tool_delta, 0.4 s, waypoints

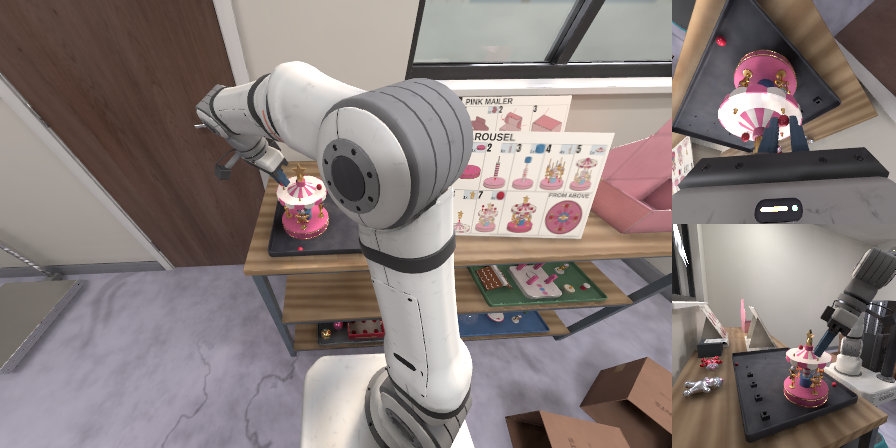R -147 347 516, 27 90 35, -79 0 61, 15. Base. Camera 518, 0 71 71, 100 0 0

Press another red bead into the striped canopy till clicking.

R505500508500500500485 B500500500
